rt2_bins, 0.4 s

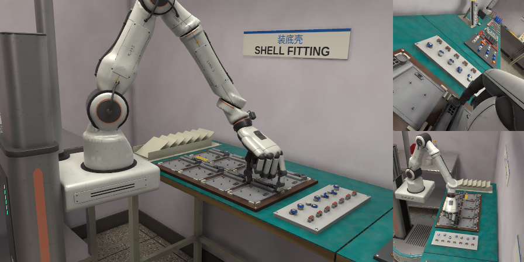R 496 -248 23, -2 -1 -100, 20 -98 0, 60, tips 22 11 177, 22 121 178, 9 64 89, -15 61 79, -31 60 72. Base. Camera -341 -998 456, 58 78 -23, 81 -59 2

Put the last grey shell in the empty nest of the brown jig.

0 128 128 127 128 128 128 171 128 124 129 127 132 129 128 128 128 128 128 128 128 128 128 128 128 128
